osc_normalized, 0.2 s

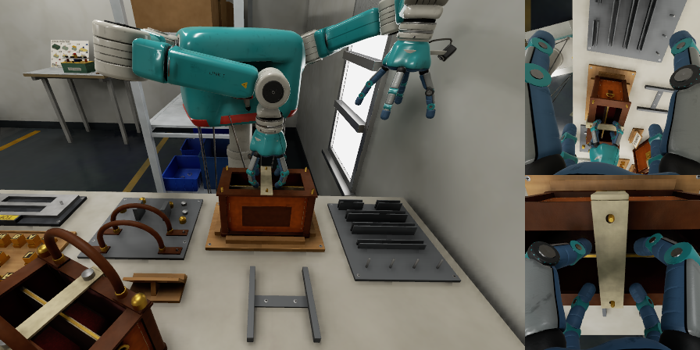R 467 -85 984, -1 0 -100, 93 37 -1, 58, tips 0 -35 123, 36 0 123, 0 36 123, -36 0 123. L 548 173 1160, 0 0 -100, 84 54 0, 126, tips 0 72 124, 73 0 123, 0 -73 124, -73 0 123. Base. Camera 928 -299 1306, -78 34 -53, 39 92 3

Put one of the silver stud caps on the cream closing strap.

[-0.028, -0.042, 0.091, -0.009, -0.007, 0.021, 0.31, 0.000, 0.059, -0.001, -0.059, 0.000, 0.001, 0.000, -0.061, 0.001, 0.065, 0.000, 0.001, 0.000, 0.000, 0.000, 0.000, 0.000, 0.000, -1.00, 0.000, 0.000, 0.000, 0.000, 0.000, 0.000, 0.000, 0.000, 0.000, 0.000, 0.000, 0.000, 0.000, 0.000, 0.000]
